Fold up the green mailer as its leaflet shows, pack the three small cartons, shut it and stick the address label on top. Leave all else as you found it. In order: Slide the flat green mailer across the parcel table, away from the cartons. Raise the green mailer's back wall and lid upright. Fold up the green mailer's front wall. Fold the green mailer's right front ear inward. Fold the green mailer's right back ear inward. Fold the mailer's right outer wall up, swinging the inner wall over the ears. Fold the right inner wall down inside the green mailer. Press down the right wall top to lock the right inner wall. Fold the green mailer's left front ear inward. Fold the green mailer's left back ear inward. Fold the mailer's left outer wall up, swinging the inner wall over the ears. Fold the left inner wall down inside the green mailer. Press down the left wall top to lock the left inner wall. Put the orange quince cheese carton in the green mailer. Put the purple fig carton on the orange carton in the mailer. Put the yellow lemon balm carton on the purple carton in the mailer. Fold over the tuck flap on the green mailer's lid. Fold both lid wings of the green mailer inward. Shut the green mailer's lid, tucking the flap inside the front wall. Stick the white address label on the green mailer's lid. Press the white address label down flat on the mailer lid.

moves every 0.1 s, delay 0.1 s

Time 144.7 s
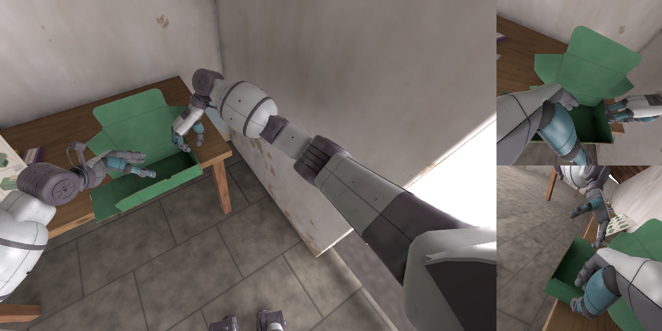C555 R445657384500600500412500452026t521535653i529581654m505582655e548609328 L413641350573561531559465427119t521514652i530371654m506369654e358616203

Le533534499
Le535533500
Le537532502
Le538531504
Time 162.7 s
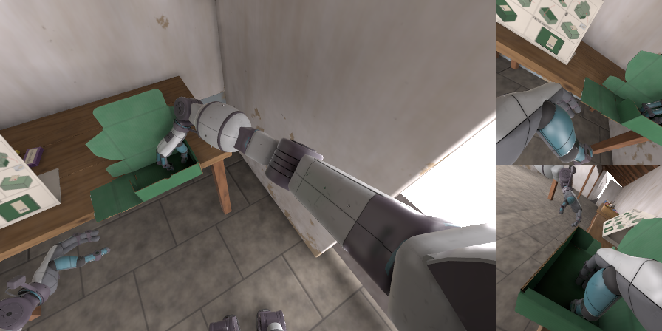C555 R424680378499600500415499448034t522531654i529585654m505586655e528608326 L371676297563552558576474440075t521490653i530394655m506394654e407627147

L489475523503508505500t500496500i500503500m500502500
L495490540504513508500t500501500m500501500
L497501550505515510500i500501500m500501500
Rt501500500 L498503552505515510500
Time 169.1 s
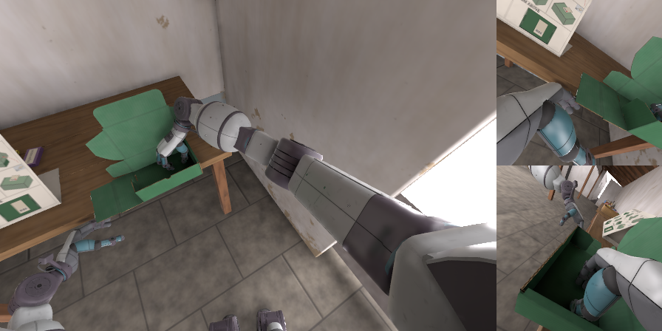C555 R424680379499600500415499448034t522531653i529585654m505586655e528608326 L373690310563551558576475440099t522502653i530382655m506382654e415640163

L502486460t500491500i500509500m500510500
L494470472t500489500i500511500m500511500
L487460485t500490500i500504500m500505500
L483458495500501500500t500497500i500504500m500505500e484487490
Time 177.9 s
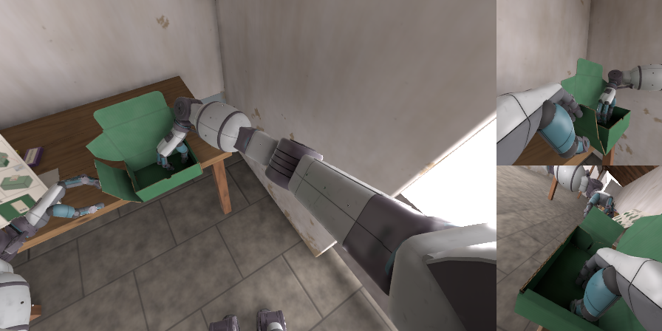C555 R424680379499600500415499448034t521531653i529585654m505586655e528608326 L376654333564567539500550414047t521475653i530407655m506409654e390640191

L521492528509513511500
L519494526508513512500
L516497522507513513500i500499500
L513500519506513513500i500500501
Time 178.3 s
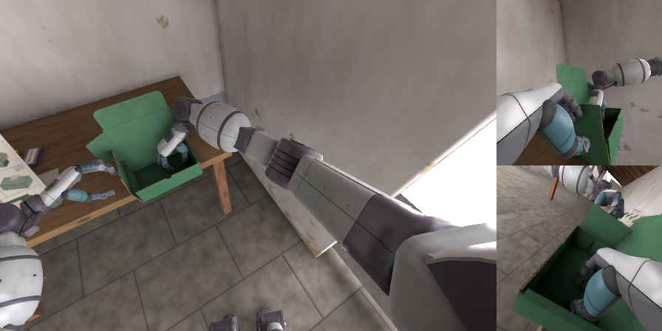C555 R424680379499600500415499448034t521531653i529585654m505586655e528608326 L383652342559572537479558421047t521475653i530406655m506409654e386640203

L511503517505513513500i500501500
L510504516504513513500
L510505516504514514500i500501500
L510509516503514514500
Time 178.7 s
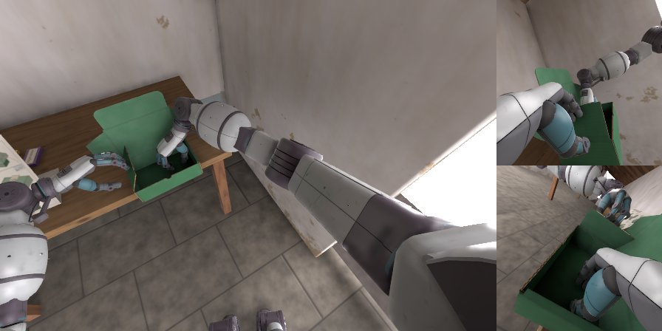C555 R424680379499600500415499448034t521531653i529585654m505586655e528608326 L388653348551580532454557432047t521475653i530408655m506409654e381638213

L509513516501514514500
L509515515500514514500
L507518514499513514500i500501500
L505521511498511515500
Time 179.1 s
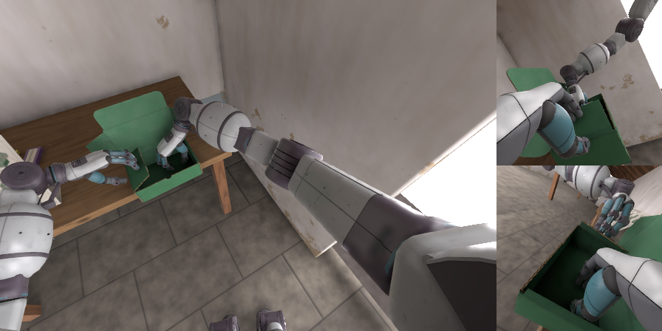C555 R424680379499600500415499448034t521531653i529585654m505586655e528608326 L391658354540588524431547445046t521475653i530408655m506409654e375634224

L503522508496508514500
L500520506494505513500m499499501
L498515504494501510500t500498500
L498509502
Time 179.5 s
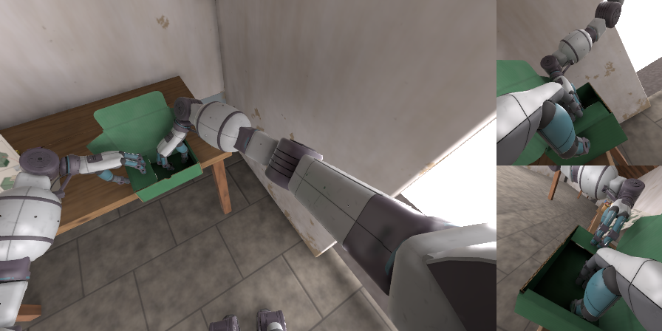C555 R424680379499600500415499448034t521531653i529585654m505586655e528608326 L391666356525596516418529450047t522476653i530409655m506408654e371630230

L499504501499500502500
hold
Lm500501500
L499504501498499501500t500498500i500505500
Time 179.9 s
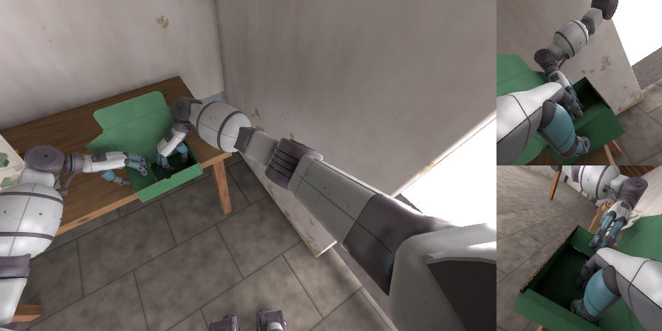C555 R424680379499600500415499448034t521531653i529585654m505586655e528608326 L391667356522597514417526450046t522475653i530409655m505408655e371630230

L499509501496499505500t500496500i500507500
L499514501494499509500t500496500i500502500
L498516501493500511500t500496500
L499515501493500510500t500496500
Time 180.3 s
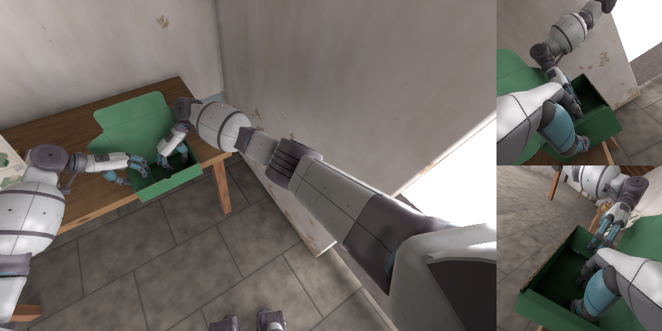C555 R424680379499600500415499448034t521531653i529585654m505586655e528608326 L390670356514599509416516448041t522472653i530412655m505409655e369628231

L499514501494500509500
L499512501495500508500t499496500
L498510500496500507500t499496500
Rt500499500 L498509500497500505500
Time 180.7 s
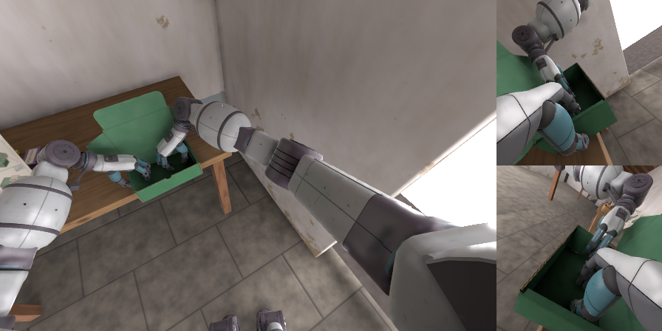C555 R424680379499600500415499448034t521531653i529585654m505586655e528608326 L389675355501600501415502447038t521468653i530410655m505409655e368626234

L498508500497500504500t500497500
L498507500498500504500t500497500
L498506500498500503500t500497500
L498506500499500502500t500497500
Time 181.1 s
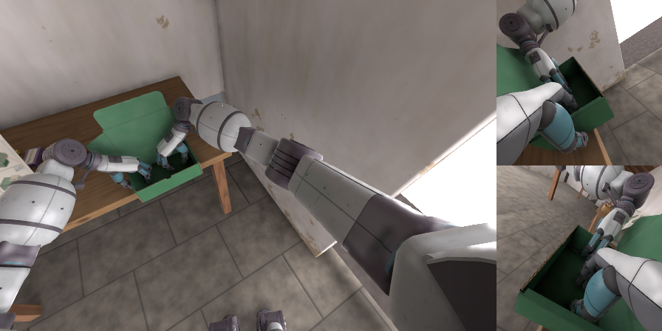C555 R424680379499600500415499448034t521531653i529585654m505586655e528608326 L389678355495600498415495447034t521464653i530410655m505409655e368626235

L497505500499500501500t500497500
Lt500497500
Lt500497500
Lt500497500
Lt500499500
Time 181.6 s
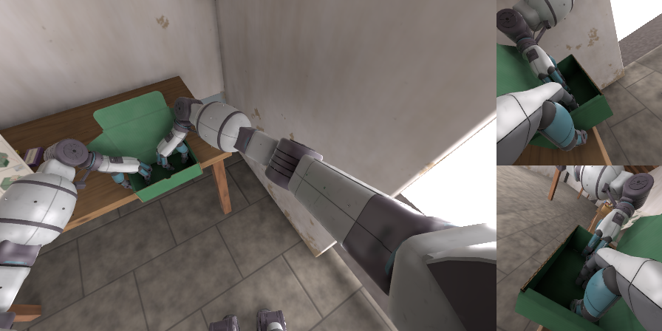C555 R424680379499600500415499448034t521531653i529585654m505586655e528608326 L388678355495600497415494447030t522460653i530409655m505408655e368626235

Rt500499501 L498503500t501491497i500510498m501505499
Lt502477491i500520495m501510497
Lt504465484i500529491m501514495
Lm500512496
Lt504467485i499524493
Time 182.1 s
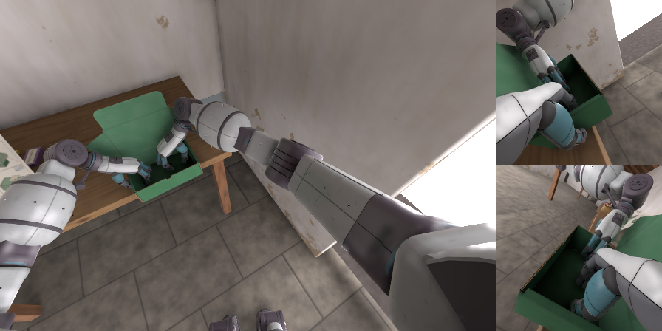C555 R424680379499600500415499448035t521530653i529585654m505586655e528608326 L388679354494600497416493447018t522454651i530417654m506415652e368626235

hold
Lt504473488i499513496m500503500
Rt499502500 Li500514496m500503500
Rt499503500 Lt504473487i500515495m500504500
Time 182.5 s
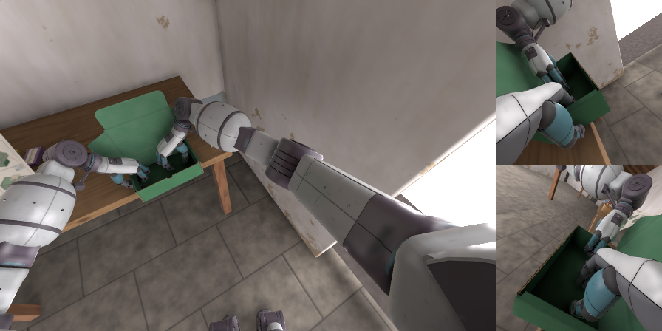C555 R424680379499600500415499448037t521528654i529585654m505586655e529608326 L387679354494600496416493447004t522448650i530424652m506422651e368626235

Lt504472487i499517494m500505499
Rt500504500 Lt504471486i499517494m500505498
Lm500506498
Rt500505500
hold
Rt500506499 Li500517494
hold
Rt500506499 L502500502502500497500
Rt500506499 L501500502504500493500
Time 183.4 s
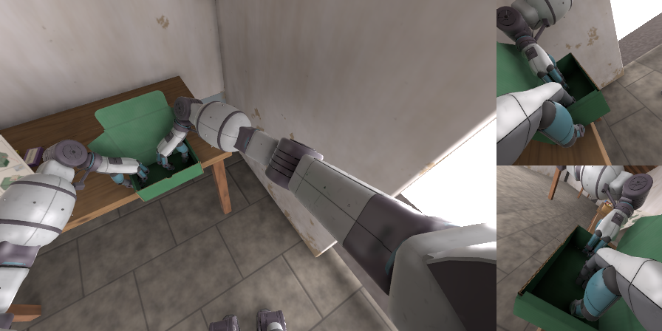C555 R424680379499600500415499448036t521529654i529585654m505586655e529608327 L387679354494600497416493447004t522448650i530425653m506424651e368626234

Rt500506499 L501499501505500491500
Rt500507499 L501499501506500491500
L501498502506500491500m501506497
L501498502505500492500
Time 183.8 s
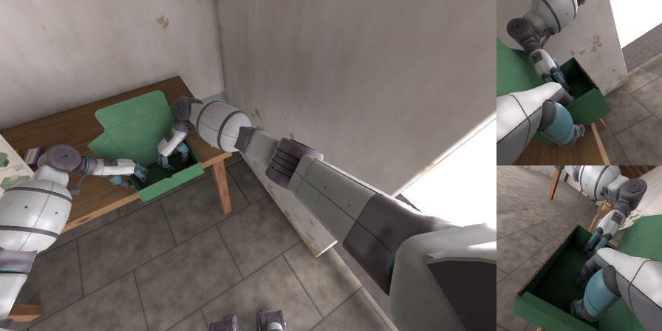C555 R424680379499600500415499448036t521529654i529585654m505586655e529608327 L387679354505600504416506447003t522448650i530424653m506423652e369628231

Rt500508499 L501498502503501494500
L502499502501501498500
L503500503498500503500t504472487m500508496
L505501504496500507500
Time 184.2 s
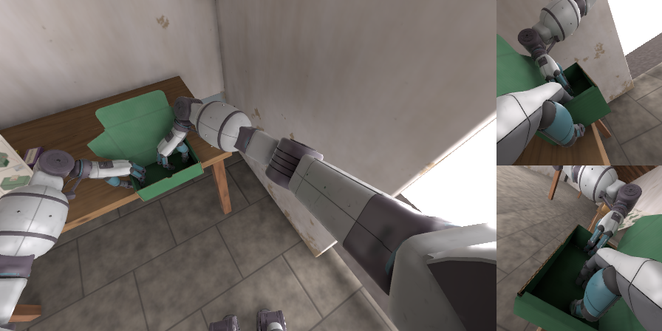C555 R424680379499600500415499448036t521529654i529585654m505586655e529608326 L387678354510599507416512447003t522447650i530424653m506423652e370628230

Rt500508499 L505501504494500510500
Rt500509498 L505501504493500511500
L504500504495500508500
Rt501509498 L503501503
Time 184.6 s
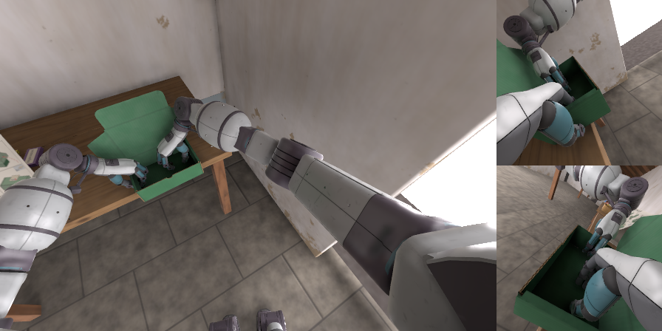C555 R424680379499600500415499448035t521530653i529585654m505586655e528608327 L387679354495600498416495447003t522448651i530425653m506424651e367626234

hold
hold
L502500502502500497500
Rt501509499 L501500502503500494500
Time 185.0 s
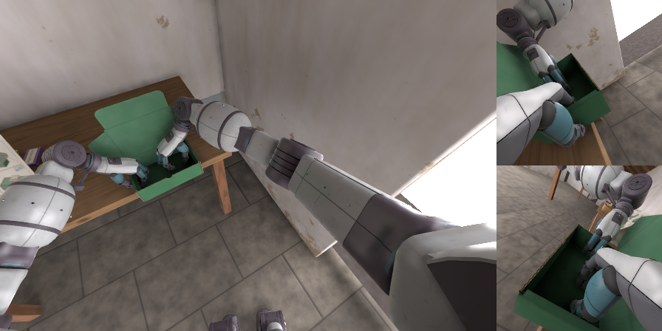C555 R424680379499600500415499448035t521530653i529585654m505586655e529608327 L387679354495600498416494447003t522448651i530425653m506424651e367626234

L501500501504501492500
L501499501505501492500i499516494m500508495
L501498501506500491500
Rt501510499 L501498502506500491500
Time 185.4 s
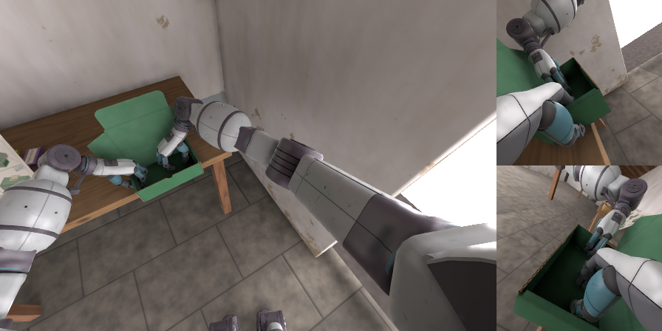C555 R424680379499600500415499448035t521530653i529585654m505586655e529608326 L387679354506600504415508447003t522448651i530425653m506424651e369627231

L501498502
L502499503501500498500
L503499504498500503500
L504500504496500507500t504473487m501509496
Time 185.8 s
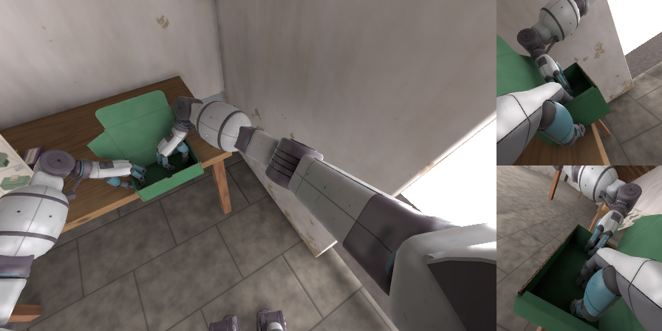C555 R424680379499600500415500448035t521530653i529585654m505586655e529608327 L387679354510599506416512447003t522448651i530424653m505423651e369628230

L505500504494500510500
L505501504493500511500
Rt501510498 L504501504495500507500
L503501503
